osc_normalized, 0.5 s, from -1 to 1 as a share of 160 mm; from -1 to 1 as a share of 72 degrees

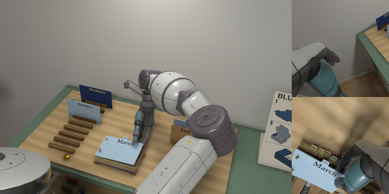R 676 -192 86, -92 11 -38, 35 -19 -92, 14, tips 21 41 153, 33 75 155, 9 76 154. L 631 493 243, 0 0 -100, -100 0 0, 119, tips 21 13 152, 30 -130 154, 6 -130 154. Base. Camera -190 -407 985, 78 16 -61, 21 -98 1

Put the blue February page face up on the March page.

[0.171, -0.073, 0.060, 0.008, -0.286, 0.026, 0.76, 0.000, 0.000, 0.000, 0.000, 0.000, 0.000, 0.000, 0.000, 0.000, 0.000, 0.000, 0.000, 0.000, 0.000, 0.000, -1.00, 0.000, 0.000, 0.000, 0.000, 0.000, 0.000, 0.000, 0.000, 0.000, 0.000, 0.000, 0.000]
